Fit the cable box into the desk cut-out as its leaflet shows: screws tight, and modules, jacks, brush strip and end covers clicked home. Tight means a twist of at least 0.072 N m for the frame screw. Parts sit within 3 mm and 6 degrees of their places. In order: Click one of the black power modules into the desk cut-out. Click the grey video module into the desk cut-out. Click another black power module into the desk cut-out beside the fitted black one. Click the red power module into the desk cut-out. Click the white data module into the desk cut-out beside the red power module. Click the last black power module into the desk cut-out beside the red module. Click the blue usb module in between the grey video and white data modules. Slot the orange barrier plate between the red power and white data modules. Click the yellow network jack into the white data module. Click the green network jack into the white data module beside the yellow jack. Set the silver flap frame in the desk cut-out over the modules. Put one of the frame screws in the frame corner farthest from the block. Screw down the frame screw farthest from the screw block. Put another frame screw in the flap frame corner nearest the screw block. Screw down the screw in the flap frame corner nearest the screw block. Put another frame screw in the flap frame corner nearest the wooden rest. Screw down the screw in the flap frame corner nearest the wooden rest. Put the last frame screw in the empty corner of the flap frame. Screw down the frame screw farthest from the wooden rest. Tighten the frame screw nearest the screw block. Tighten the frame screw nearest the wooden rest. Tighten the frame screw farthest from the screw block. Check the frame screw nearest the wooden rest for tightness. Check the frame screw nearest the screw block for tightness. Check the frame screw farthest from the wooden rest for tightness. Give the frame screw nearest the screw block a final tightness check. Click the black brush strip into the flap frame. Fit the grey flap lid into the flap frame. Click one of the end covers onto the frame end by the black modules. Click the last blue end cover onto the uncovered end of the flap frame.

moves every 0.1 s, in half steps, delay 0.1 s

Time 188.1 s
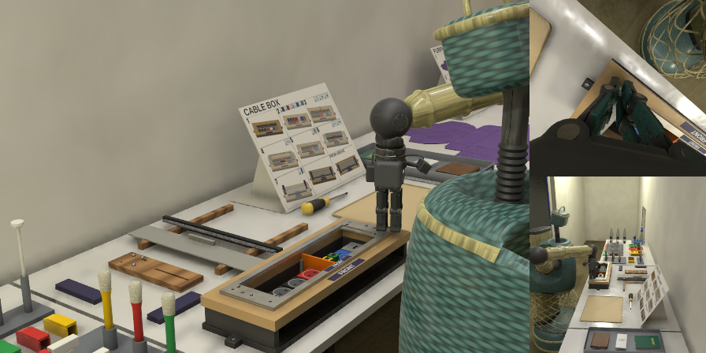C518 R562655638500600500453500412007e676578669

R493500493502602499500e488462481
R491500494502604499500e488462481
R490500495502604499500e486458478
R491500496502604499500e484454475
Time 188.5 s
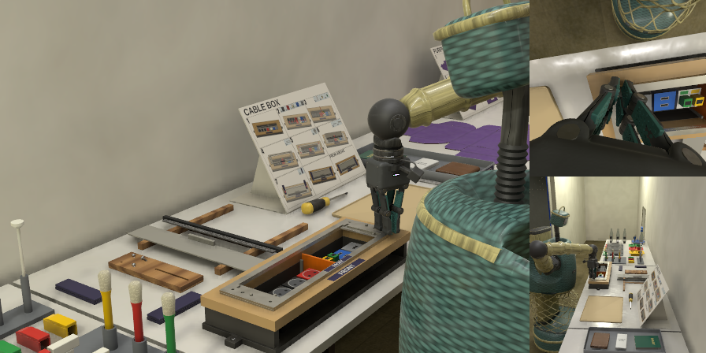C518 R560655637500600500404500472007e674570665

R489500498502604499500
R490500499502606499500
R489500502502608499500
R492500503502576499500e487466475
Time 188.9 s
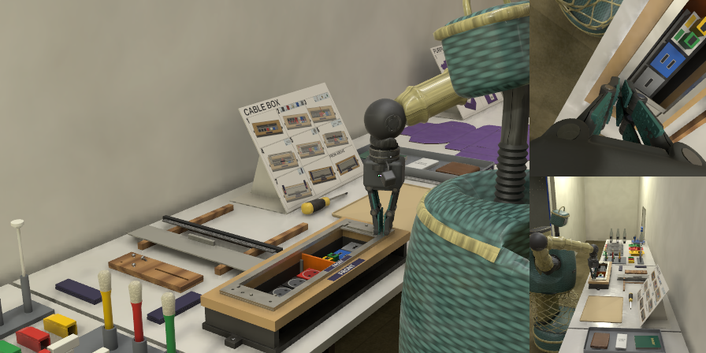C518 R558655637500600500414500551007e670558657

R496500500502532499500e495488492
hold
R499500498
R499500498500498500511
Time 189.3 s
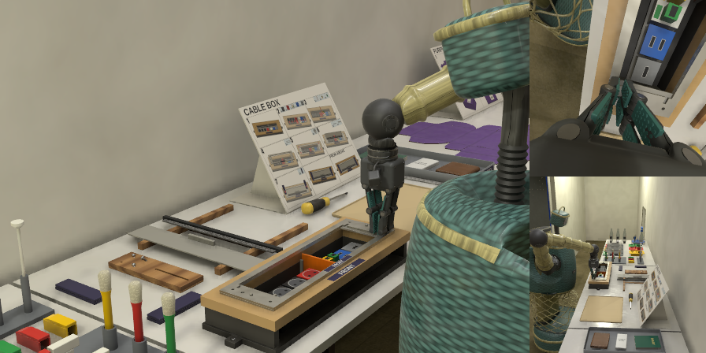C518 R558655637501600500422500563007e669557656

hold
R499498498
hold
hold
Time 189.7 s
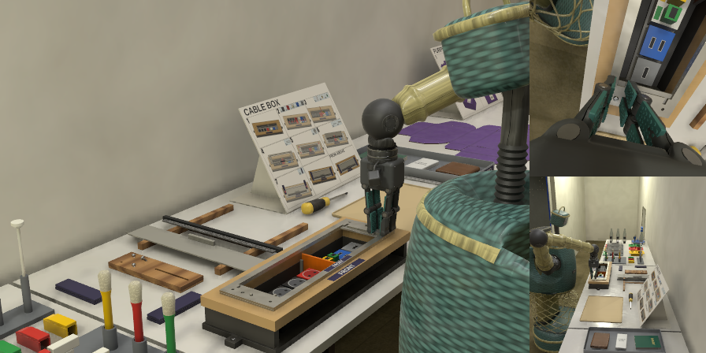C518 R558654637501600500422500562019e669557656

hold
R497478499501498502500
R491456501501492502500
R473448503500480500500
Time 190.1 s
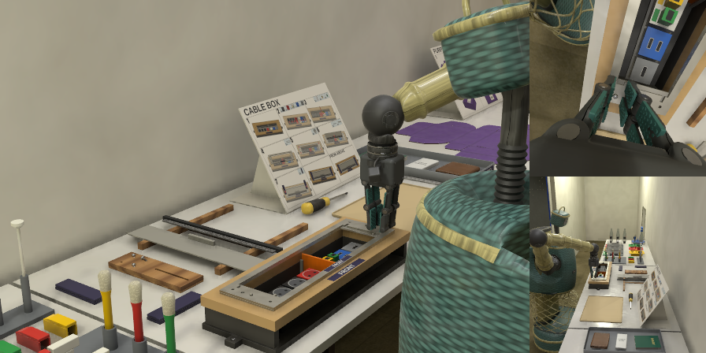C518 R557650637500600501420499560019e670556655

R451456505499464498500
R426478506499446498500
R410498507500430500500
R399510509498422501500
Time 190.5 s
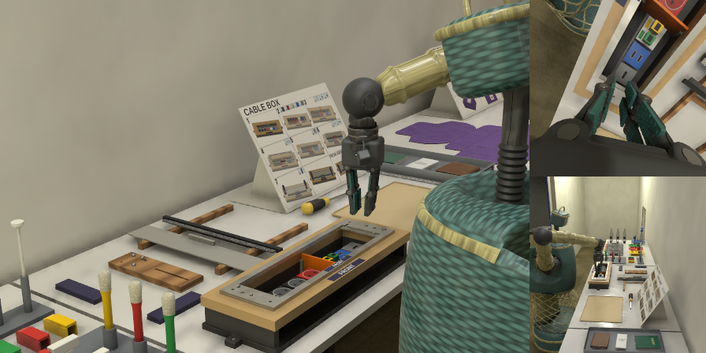C518 R542644638501600501403500525019e656555659

R398514510498422501500e398528548
R398516510499422503500e400534544
R398516510499420503500e400536537
R397516509499420503500e399538531
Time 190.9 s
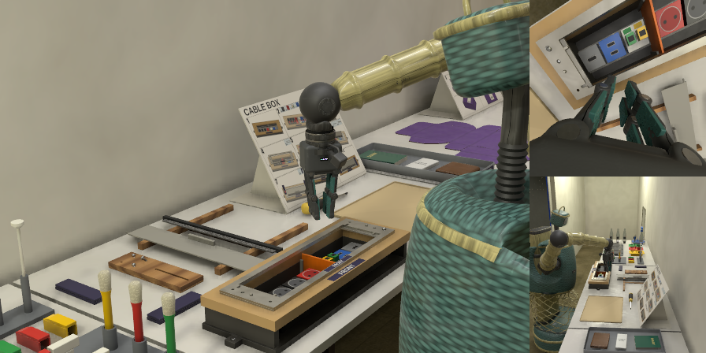C518 R523646640501600500404501473019e639560666

R395516510501420502500e401542527
R398516510501420502500e402544521
R398516510498420501500
R398516510498420501500
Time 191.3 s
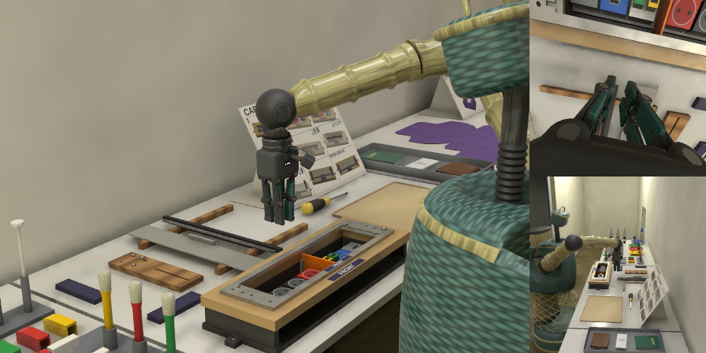C518 R497650642501600500443500418019e611571672

R397518509499422503500
R398516507501422502500
R398516510501420502500
R398516510499420503500
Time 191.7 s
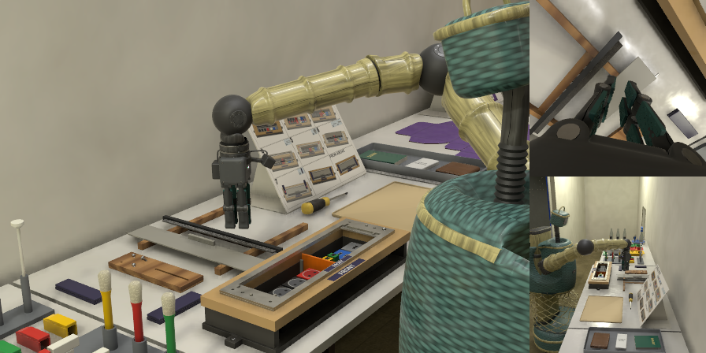C518 R477652643501600500492500400019e595579673

R395516510499420503500
R398516510501422502500
R397516509501420502500
R397516509501420502500
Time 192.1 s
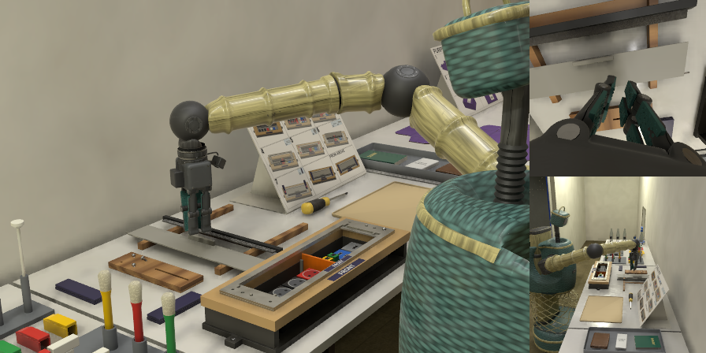C518 R452656645501600499557499418019e569593669

R398516510501422502500
R402516510501424502500
R411514509502430503500
R426510506502444503500
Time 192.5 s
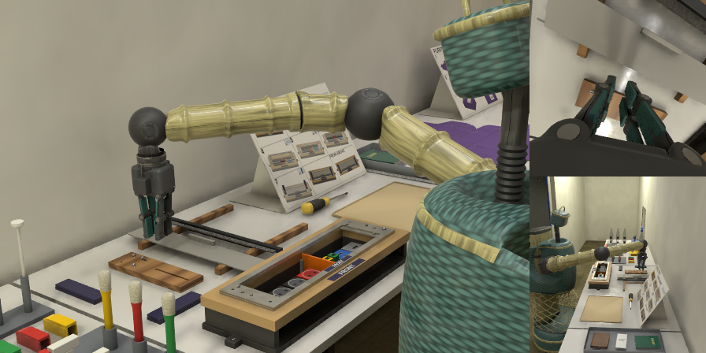C518 R433659647501600500590499456019e554601662

R444508505501456502500
R462506503501470502500
R478506502501482502500
R489502502
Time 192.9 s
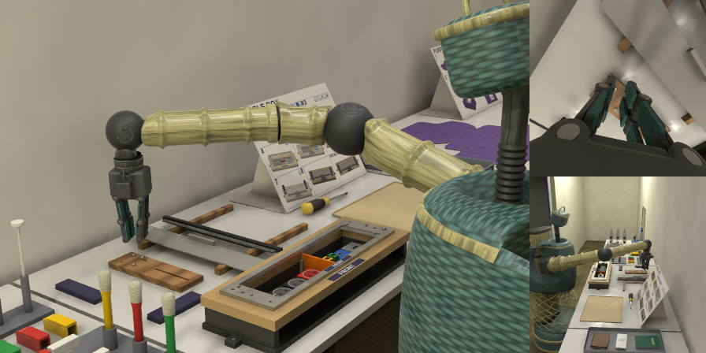C518 R422661648501600500599499484019e542607654

R497500502
hold
hold
hold
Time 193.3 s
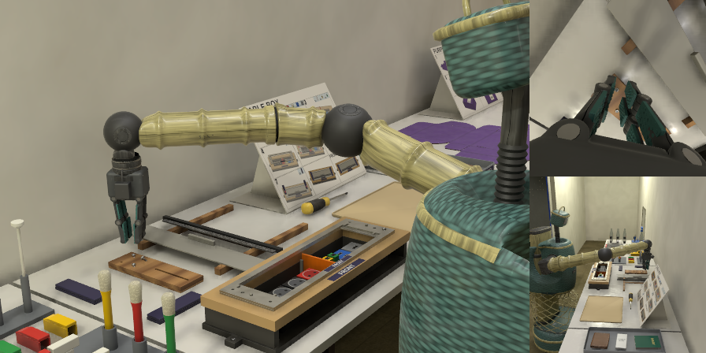C518 R421661648500600500599500486019e541607653

hold
hold
hold
hold
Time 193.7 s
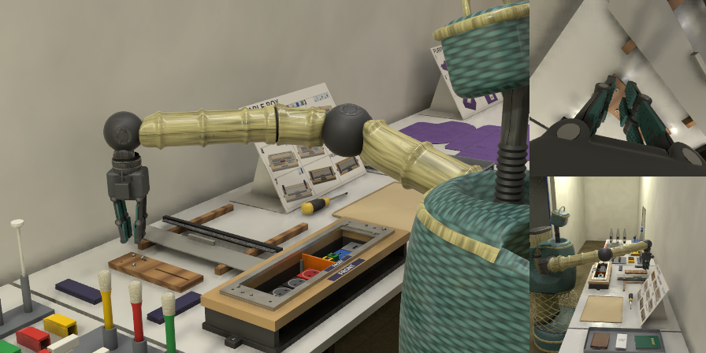C518 R421661648500600500599500486019e541607653

R500516500
R501532502
R501536502
R501532502
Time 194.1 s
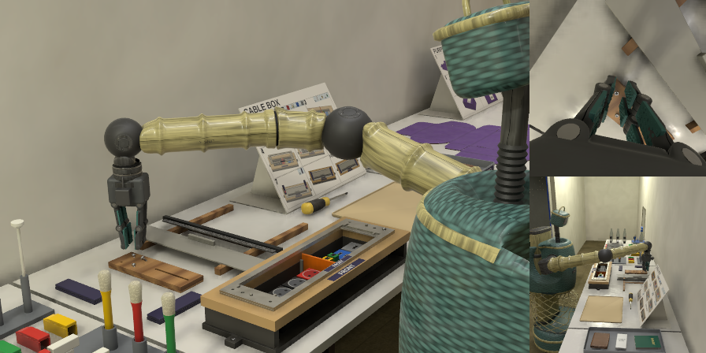C518 R421665648500600500599500486019e541609653

R500524500
R499516498
R501508497
hold
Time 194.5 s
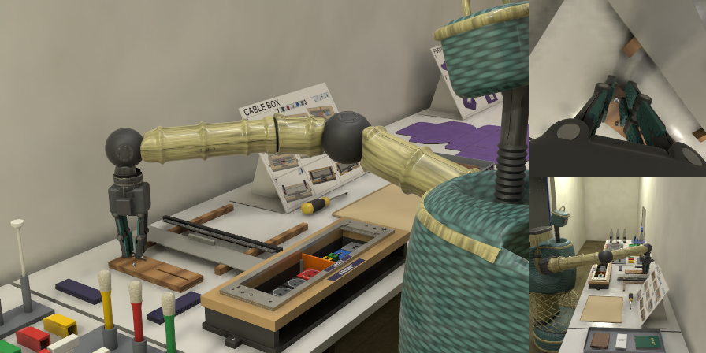C518 R421670648500600500599500486019e541612654

R500502500
R500502500500500500482
hold
hold
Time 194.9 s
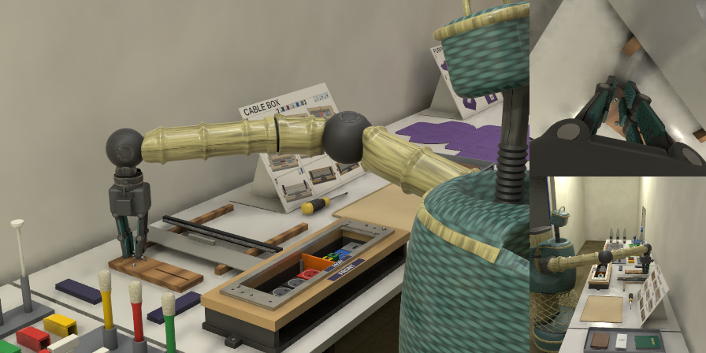C518 R421670648500600500599500486008e542612655

hold
hold
hold
hold
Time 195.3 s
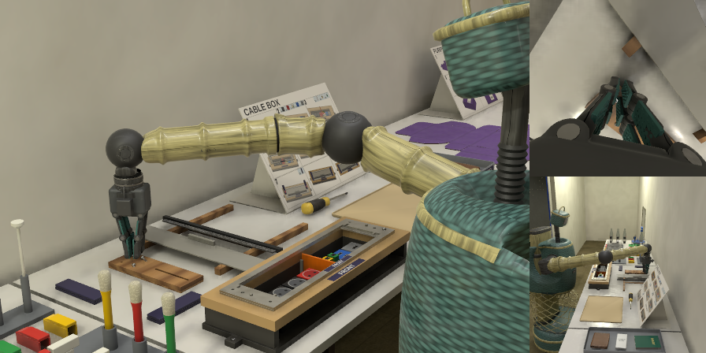C518 R421670648500600500599500486008e542612655

hold
R499476498
R501450497500498500500
R509432485500488500500
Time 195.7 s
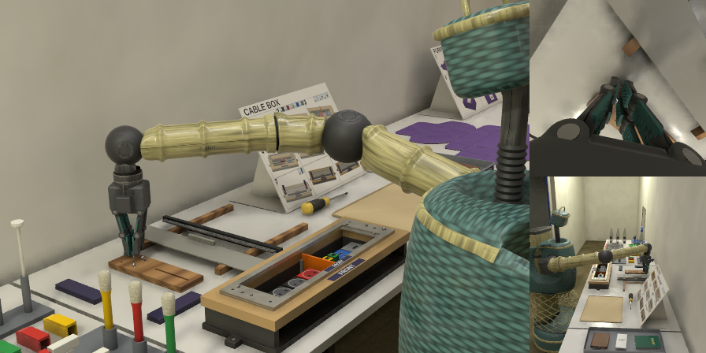C518 R421665648500600500599500486008e542609654

R521430470500476500500
R538446448500458500500
R550466426499442498500
R558480416499434498500
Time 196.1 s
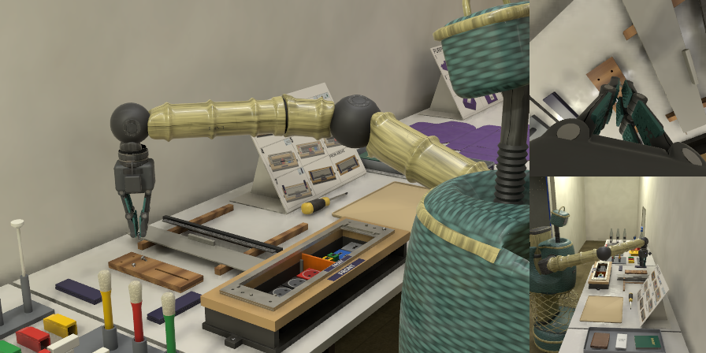C518 R429653637499600501599501517008e548602657

R562484411499430498500
R564488410499430498500
R561488409498430497500
R561488409498428497500
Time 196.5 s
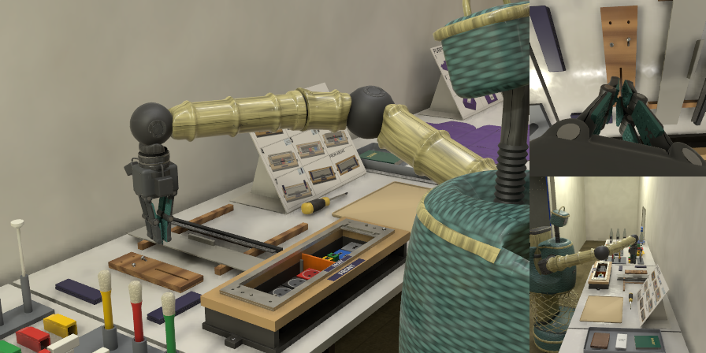C518 R443650617499600501576500565008e555599661

R561486409498428497500
R562486411499430498500
R561488409497430499500
R561488409496428498500
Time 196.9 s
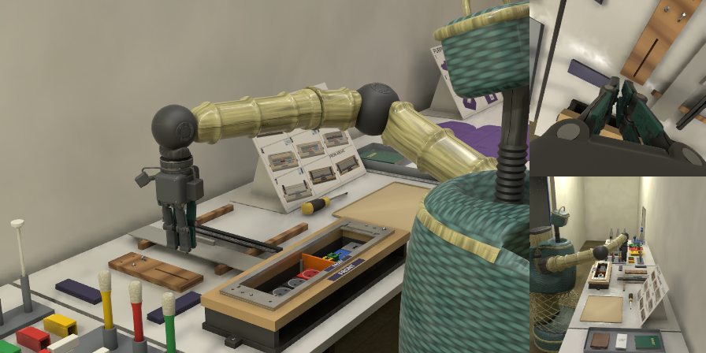C518 R455648600499600501538499592008e557598663

R561488409498428497500
R559488410499430498500
R557488414499434498500
R548494427499444498500
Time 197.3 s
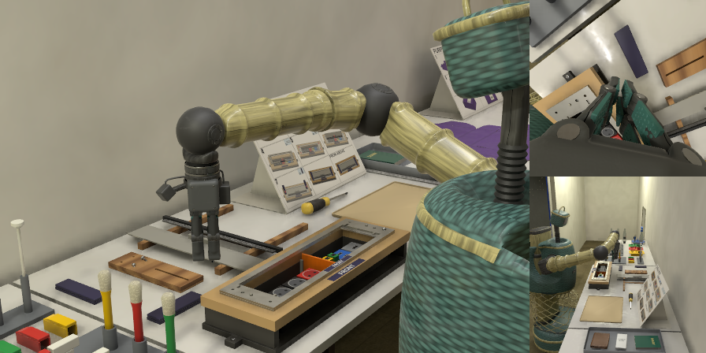C518 R469645581499600501485499599008e557598663

R537502443499456498500
R527514460499468498500
R517526475499480498500
R508528486499490498500
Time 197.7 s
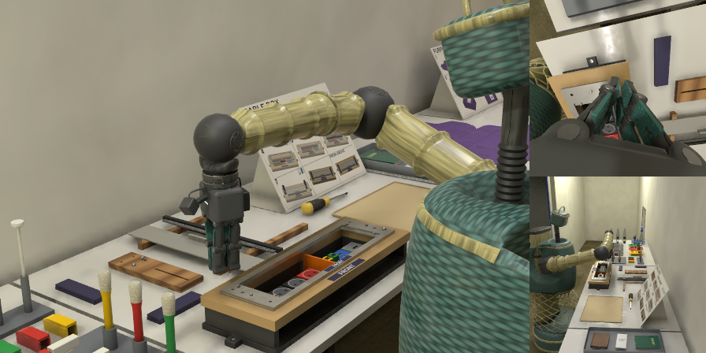C518 R476646570500600501456499590008e554600661

R503522493
R501512497
R500504500
hold
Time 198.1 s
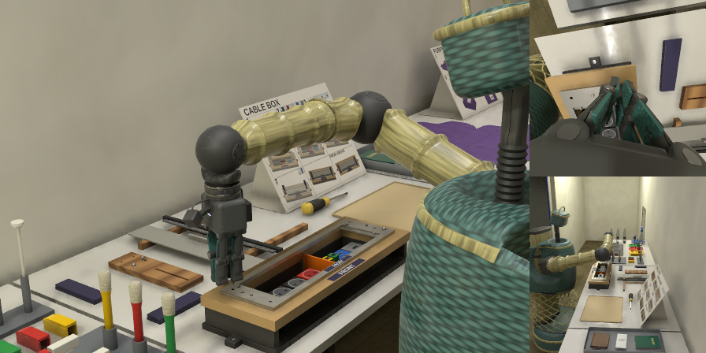C518 R477650569500600500454500589008e553602661

hold
hold
hold
hold
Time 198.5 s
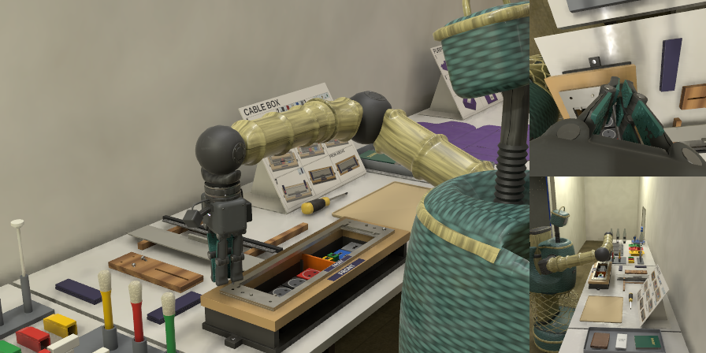C518 R477650569500600500454500589008e553603661

R499502498
R500504496
R500508496
R501508497
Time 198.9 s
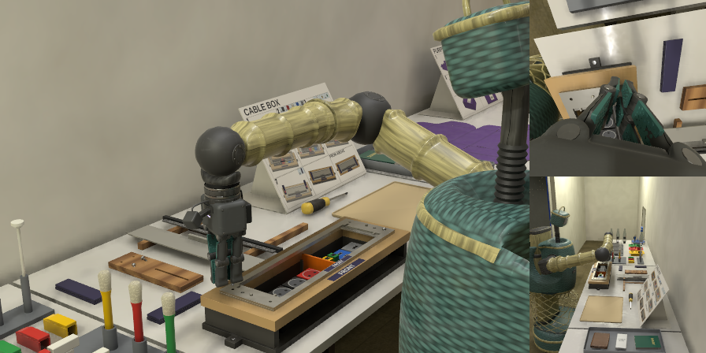C518 R477651568500600501454500589008e552603661

R500508500
R500508500
R500508500
R500506500
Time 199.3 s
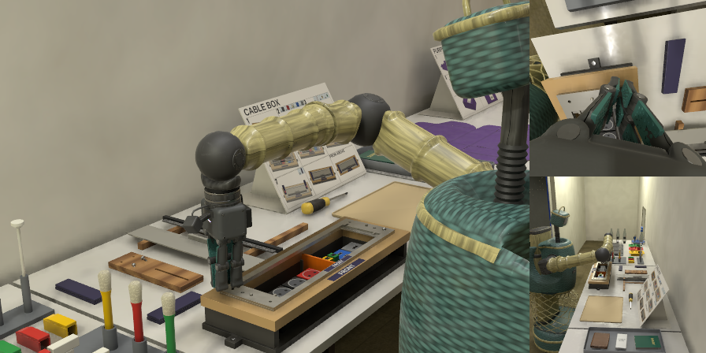C518 R477653568500600501454500589008e552604661

R500506500
R500508500
R500506500
hold
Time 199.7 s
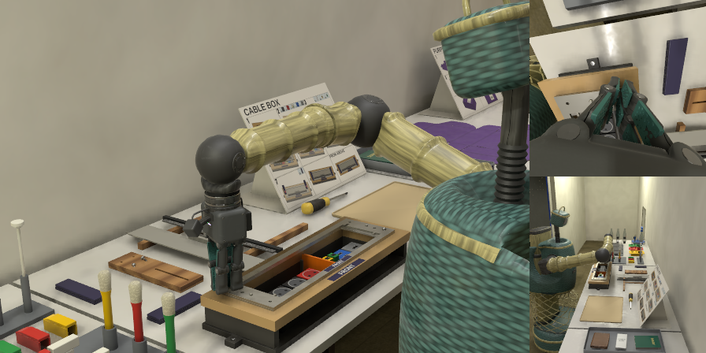C518 R477655568500600500454500589008e552605662

hold
R499502503500544500500e506492501
R500502507500588500500
R501502509500604500500
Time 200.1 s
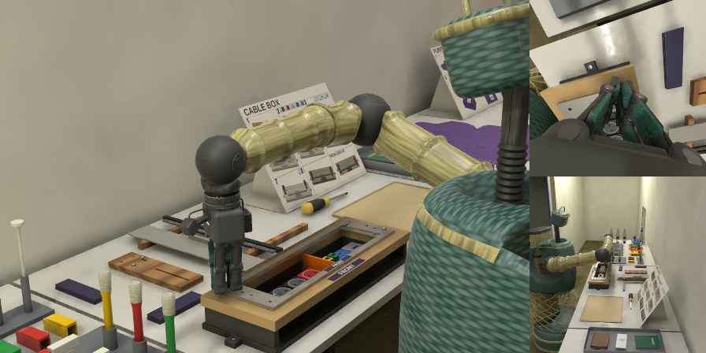C518 R477655569500600500476500597007e553604662

R503502508501604502500
R504502507503606501500
R506502506502606499500
R508502505500606500500
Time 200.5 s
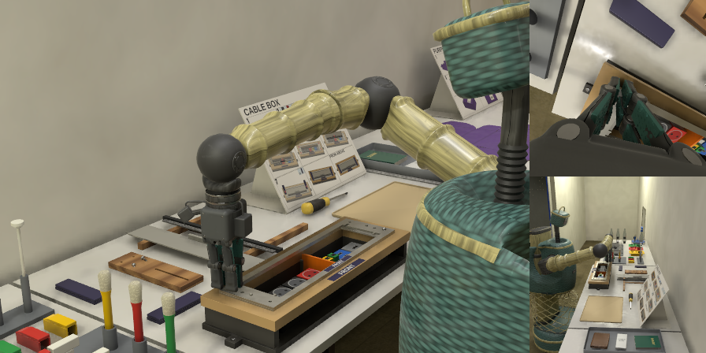C518 R477655571500600500561500579007e558592660

R509502504500606500500
R510502501502604499500
R510502501502606499500
R511502498500606500500
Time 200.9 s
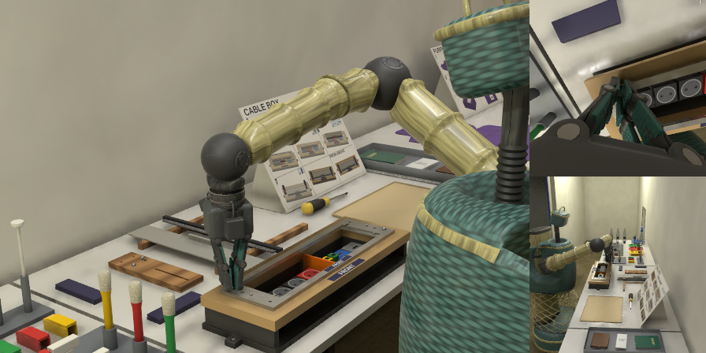C518 R479655572500600500599500511007e563580657

R510502496500606500500
R510502494502606499500
R509502492502606499500
R506502491500608500500
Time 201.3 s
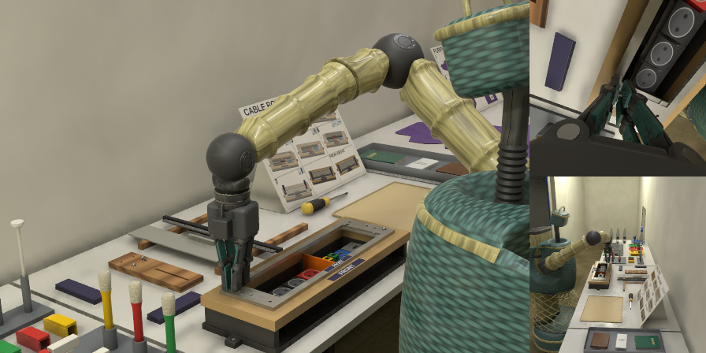C518 R481655572500600500577500436007e567567650

R505502490500610500500
R502502489502610499500
R500502488502612499500
R500502488500614500500
